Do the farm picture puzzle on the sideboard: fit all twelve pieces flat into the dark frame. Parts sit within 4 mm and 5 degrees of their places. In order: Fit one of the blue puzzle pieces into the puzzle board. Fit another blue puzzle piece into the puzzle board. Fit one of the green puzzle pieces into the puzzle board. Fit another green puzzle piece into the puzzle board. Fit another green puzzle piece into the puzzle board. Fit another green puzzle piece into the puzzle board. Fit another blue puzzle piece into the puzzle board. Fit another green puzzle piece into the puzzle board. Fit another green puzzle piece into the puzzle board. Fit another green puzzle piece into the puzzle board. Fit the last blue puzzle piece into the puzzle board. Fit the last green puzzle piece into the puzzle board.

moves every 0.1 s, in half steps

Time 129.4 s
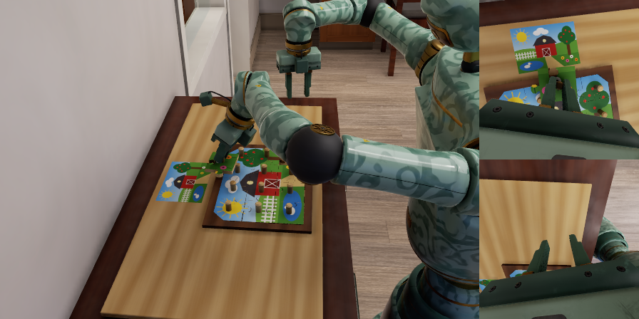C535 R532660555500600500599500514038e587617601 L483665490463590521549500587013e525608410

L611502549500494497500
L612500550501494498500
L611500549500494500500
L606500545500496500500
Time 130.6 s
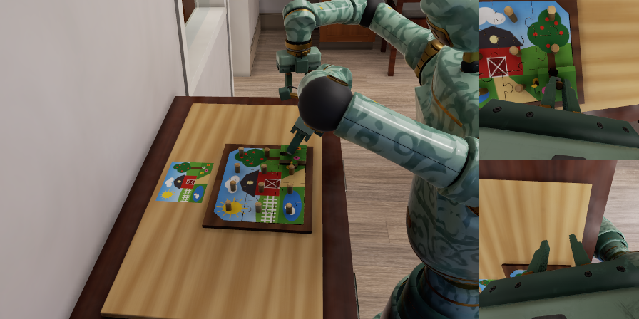C535 R532660555500600500599500514038e587617601 L524673509462591518542500591013e531599432

hold
hold
hold
L500500500
L499504502500498503500
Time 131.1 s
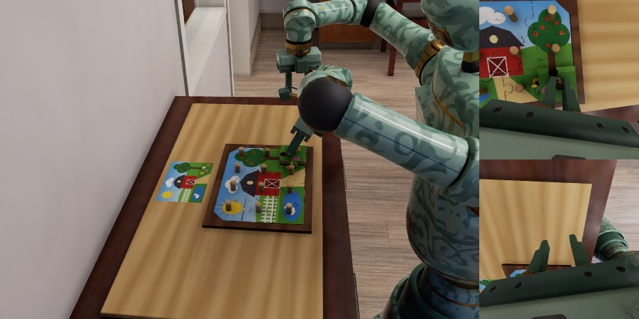C535 R532660555500600500599500514038e587617601 L524673509462591518542500591013e531599432

L500506503
L500506503
L500506500
L501506498
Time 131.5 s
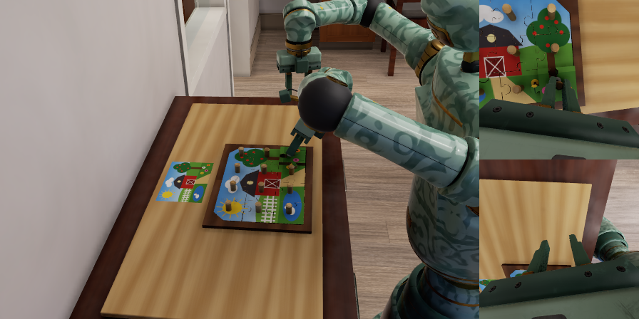C535 R532660555500600500599500514038e587617601 L524675509461590517541500591013e531600433

L501506498
L503506500
L503506500
L503506500
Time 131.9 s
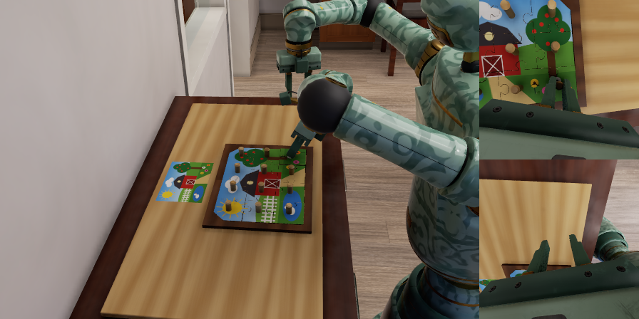C535 R532660555500600500599500514038e587617601 L524676509461590517541500591013e531601433

L500506500
hold
L500498500
hold
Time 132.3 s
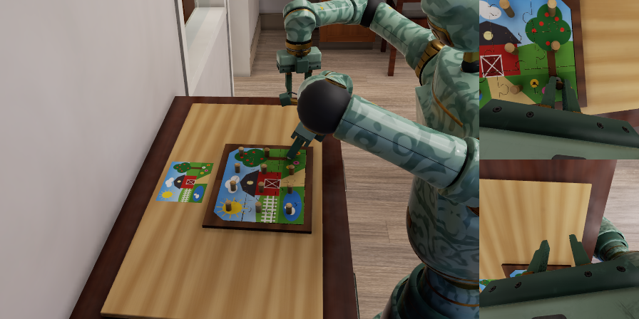C535 R532660555500600500599500514038e587617601 L524677509461590518541500591013e531601433

hold
hold
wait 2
L501500498500500500540
L501500498502500501540
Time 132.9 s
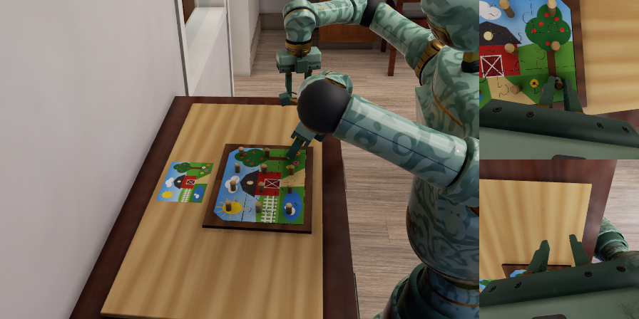C535 R532660556500600500599500514038e587617601 L524677509461590518541500591033e531601433

L501500498502500501540
L502498501500500500512
L502498501
hold
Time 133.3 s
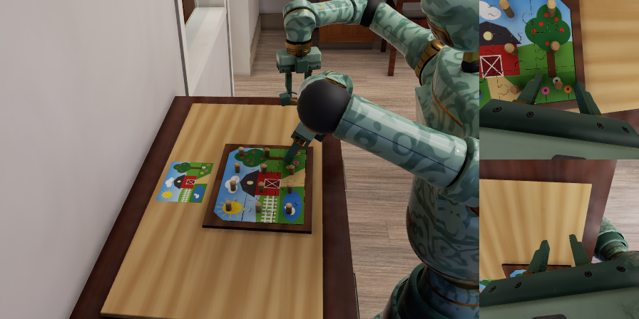C535 R532660556500600500599500514038e587617601 L524677509460590518541500591060e531601433

L501496498
L501476498
L501456496
L501446478500500497500
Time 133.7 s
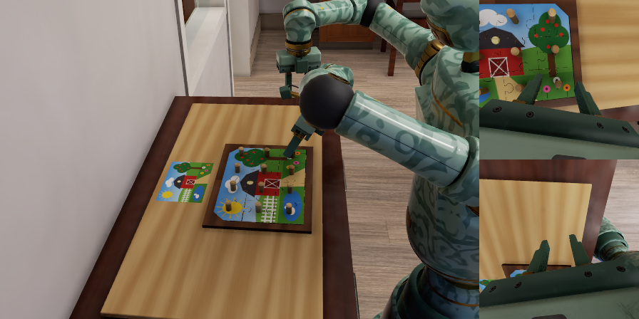C535 R532660556500600500599500514038e587617601 L524671508461590518541500591060e532598432

L500450456498500493500
L498466424495500489500
L496484398493500485500
L495494382492500484500
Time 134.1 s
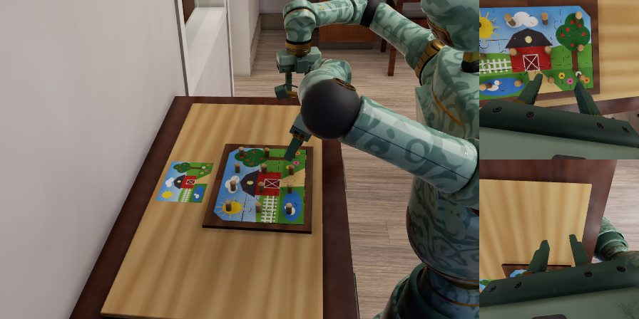C535 R532660556500600500599500514038e587617601 L523665491468594515542499591060e531593417

L495496375492500484500
L496490373490498483500
L497482372491498481500
L497476372491500481500
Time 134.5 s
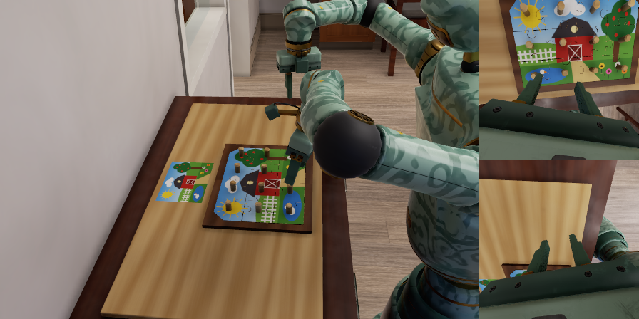C535 R532660556500600500599500514038e587617601 L522662465480597510541499591060e533593391

L496476370491500481500
L494474372490500483500
L495474375490500483500
L497476379490498483500
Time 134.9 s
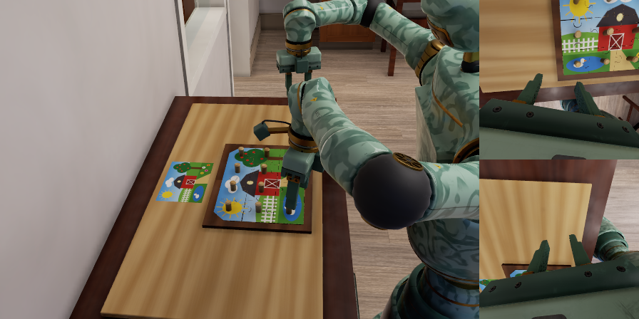C535 R532660555500600500599500514038e587617601 L520656438492600504542499591060e542596368

L497478386492498484500
L497482409494500488500
L499488437494500491500
L499494467
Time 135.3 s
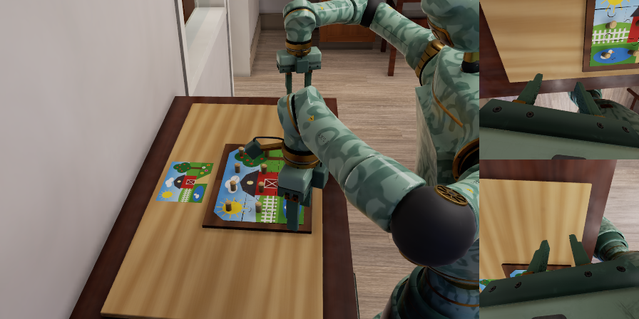C535 R532660555500600500599500514038e587617601 L520653421499600501541499591060e551599356

L498498489497500498500
hold
hold
hold
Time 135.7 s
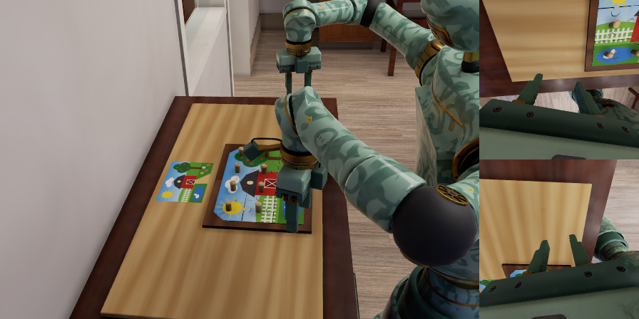C535 R532660555500600500599500514038e587617601 L520653421500600500541500591060e552599356

hold
hold
hold
hold
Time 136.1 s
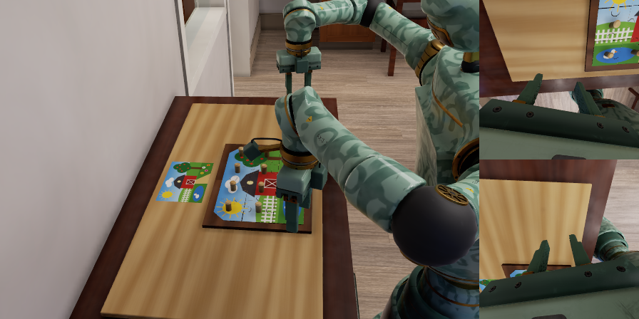C535 R532660555500600500599500514038e587617601 L520653421500600500541500591060e552599356

hold
hold
hold
hold
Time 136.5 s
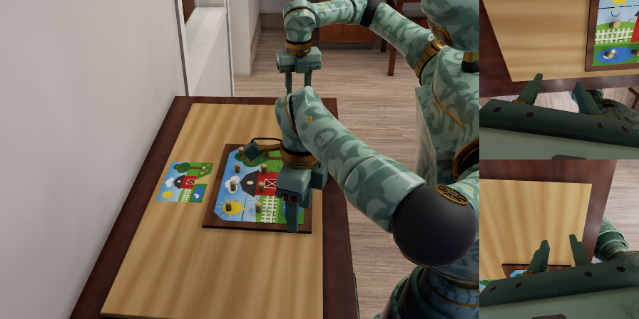C535 R532660555500600500599500514038e587617601 L520653421500600500541500591060e552599356

done
